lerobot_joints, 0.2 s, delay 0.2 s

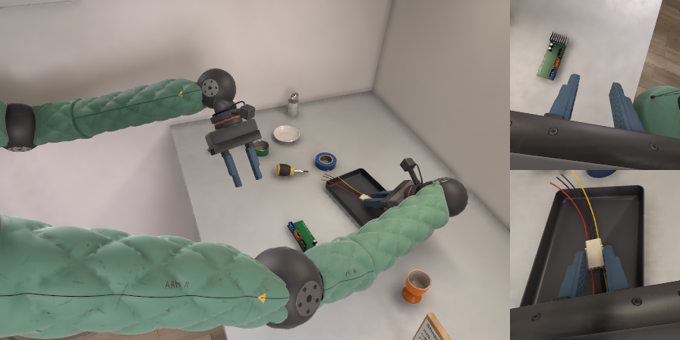R joints 46 26 -14 35 -101 87 -100, 952 -444 18, 12 77 -63, 99 -16 0, 22. L joints 43 9 -55 90 -104 81 -54, 687 -231 176, -28 -63 -73, -91 42 -1, 40. Torso joints 799. Camera 168 -634 804, 59 44 -68, 60 -80 1
{"right_j1.pos": 45.8, "right_j2.pos": 25.8, "right_j3.pos": -14.4, "right_j4.pos": 34.9, "right_j5.pos": -100.6, "right_j6.pos": 87.3, "right_j7.pos": -100.2, "right_grip.pos": 20, "left_j1.pos": 43.3, "left_j2.pos": 9.3, "left_j3.pos": -54.9, "left_j4.pos": 90.2, "left_j5.pos": -103.8, "left_j6.pos": 81.2, "left_j7.pos": -54.3, "left_grip.pos": 36, "t1.pos": 799.2}

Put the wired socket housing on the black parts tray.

{"right_j1.pos": 45.6, "right_j2.pos": 25.9, "right_j3.pos": -14.4, "right_j4.pos": 35.3, "right_j5.pos": -100.7, "right_j6.pos": 87.0, "right_j7.pos": -100.2, "right_grip.pos": 35, "left_j1.pos": 43.4, "left_j2.pos": 9.3, "left_j3.pos": -54.9, "left_j4.pos": 90.1, "left_j5.pos": -103.8, "left_j6.pos": 81.2, "left_j7.pos": -54.3, "left_grip.pos": 36, "t1.pos": 799.0}
